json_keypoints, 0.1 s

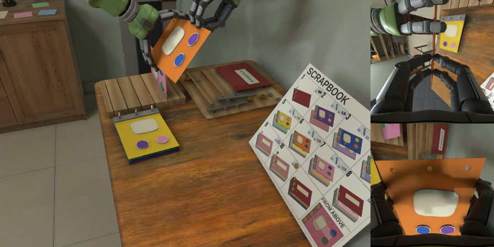R 559 56 288, -19 72 -67, -26 62 74, 126, tips 18 -88 136, 18 84 139, -18 84 139, -18 -89 136. L 626 124 365, 18 -69 -70, -18 68 -71, 1, tips 18 9 146, 18 -8 146, -18 -8 146, -18 9 146. Base. Camera 1462 -30 654, -80 11 -59, 14 99 0
{"right": {"points": [581.7, -30.6, 368.4, 577.9, 10.5, 234.1, 540.3, 101.1, 342.4], "thumb": [18.4, -87.9, 136.4], "index": [18.4, 83.7, 139.1], "middle": [-18.4, 83.7, 138.9], "ring": [-18.4, -89.1, 136.3]}, "left": {"points": [604.0, 206.0, 449.7, 624.1, 131.0, 357.6, 628.0, 116.5, 372.7], "thumb": [18.1, 9.0, 146.4], "index": [18.4, -8.3, 146.0], "middle": [-18.4, -8.3, 146.2], "ring": [-18.4, 8.6, 146.0]}, "base": [0.0, 0.0, 0.000]}

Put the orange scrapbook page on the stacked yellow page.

{"right": {"points": [581.7, -30.0, 368.8, 577.7, 10.7, 234.4, 540.1, 101.6, 342.4], "thumb": [18.4, -61.8, 146.4], "index": [18.4, 41.2, 149.2], "middle": [-18.4, 44.7, 149.9], "ring": [-18.4, -45.8, 149.2]}, "left": {"points": [604.0, 206.0, 449.7, 623.0, 135.1, 353.3, 629.0, 112.4, 377.0], "thumb": [18.1, 16.0, 145.4], "index": [18.4, -15.3, 146.0], "middle": [-18.4, -15.4, 146.2], "ring": [-18.4, 16.6, 146.0]}, "base": [0.0, 0.1, 0.000]}
